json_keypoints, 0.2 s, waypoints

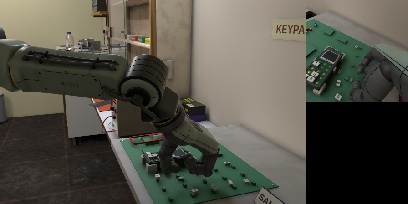R 507 -13 24, -12 22 -97, 97 23 -7, 7, tips 22 37 128, 24 76 131, 8 52 90, -13 48 80. Base. Camera 397 -592 342, 7 96 -26, 100 -8 -1
{"arm": {"points": [521.3, -39.9, 139.6, 493.5, -16.2, 24.5, 520.2, -9.8, 22.6], "thumb": [21.9, 37.3, 128.5], "index": [23.7, 75.6, 130.6], "middle": [8.2, 52.1, 89.6], "ring": [-13.5, 48.3, 79.8]}, "base": [0.0, 0.0, 0.000]}

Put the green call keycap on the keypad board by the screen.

{"arm": {"points": [521.2, -40.1, 137.5, 493.3, -16.1, 22.4, 520.5, -9.9, 20.5], "thumb": [21.9, 36.7, 128.5], "index": [23.6, 75.5, 129.9], "middle": [8.2, 52.3, 89.0], "ring": [-13.3, 48.1, 79.8]}}
